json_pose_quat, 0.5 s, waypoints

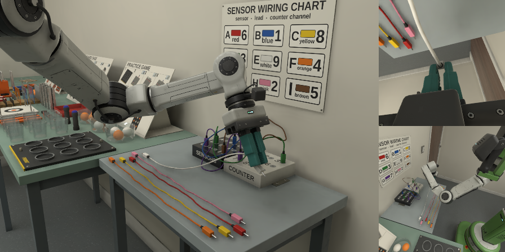R 789 -164 131, -1 -51 -86, 100 -1 0, 11. Base. Camera 288 -680 418, 50 82 -28, 85 -53 0
{"arm": {"position": [0.789, -0.164, 0.131], "rotation": [0.185, 0.687, 0.677, -0.188], "gripper": 0.011}, "base": [0.000, 0.000, 0.000]}

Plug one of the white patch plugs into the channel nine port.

{"arm": {"position": [0.858, -0.099, 0.194], "rotation": [-0.027, 0.761, 0.648, 0.031], "gripper": 0.000}}
